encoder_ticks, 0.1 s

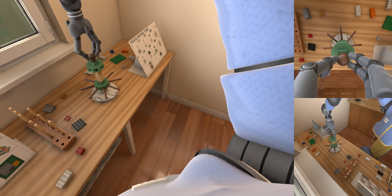R joints 134 5 -141 92 -44 42 -132, 823 -12 310, 0 -2 -100, 59 -81 2, 29, tips 0 -27 176, 15 24 178, -15 23 178. Torso joints 586. Base. Camera 127 -34 687, 59 -26 -76, -40 -91 0
3578,2106,441,3099,1547,2529,542,29,0,-27,176,15,24,178,-15,23,178,586,0,0,2048

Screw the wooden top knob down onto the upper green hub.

3547,2131,495,3084,1470,2514,802,11,0,-11,170,15,14,174,-15,13,174,586,0,0,2048
